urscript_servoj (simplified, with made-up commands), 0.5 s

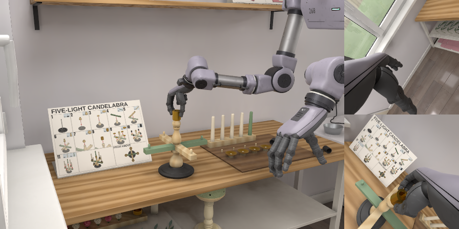R joints 7 -4 91 -36 -79 60, 481 -334 264, 0 0 -100, 51 -86 0, 33, tips 13 22 124, 23 70 125, 5 70 125, -12 43 56, -28 40 51. L joints -22 10 132 0 -82 0, 317 326 303, -15 17 -97, -99 4 16, 96, tips 15 12 123, 26 -105 124, 5 -106 125, -16 -106 122, -40 -102 103. Torso joints 790. Base. Camera 735 995 618, -17 -95 -26, -98 17 0
right: servoj([0.1178, -0.0652, 1.5876, -0.6223, -1.3754, 1.0513])
right: rq_move(167)
right: set_thumb([0.013, 0.022, 0.124])
right: set_index([0.023, 0.070, 0.125])
right: set_middle([0.005, 0.070, 0.125])
right: set_ring([-0.012, 0.043, 0.056])
right: set_little([-0.028, 0.040, 0.051])
left: servoj([-0.3854, 0.1754, 2.3072, 0.0027, -1.4303, 0.0018])
left: rq_move(0)
left: set_thumb([0.015, 0.012, 0.123])
left: set_index([0.026, -0.105, 0.124])
left: set_middle([0.005, -0.106, 0.125])
left: set_ring([-0.016, -0.106, 0.122])
left: set_little([-0.040, -0.102, 0.103])
set_torso([0.790])
set_base([0.000, 0.000, 0.0000])

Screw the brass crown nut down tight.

right: servoj([0.1185, -0.0653, 1.5865, -0.6225, -1.3756, 1.0517])
right: rq_move(142)
right: set_thumb([0.015, 0.018, 0.124])
right: set_index([0.024, 0.076, 0.125])
right: set_middle([0.005, 0.075, 0.125])
right: set_ring([-0.012, 0.041, 0.065])
right: set_little([-0.027, 0.038, 0.058])
set_base([0.000, 0.000, -0.0002])
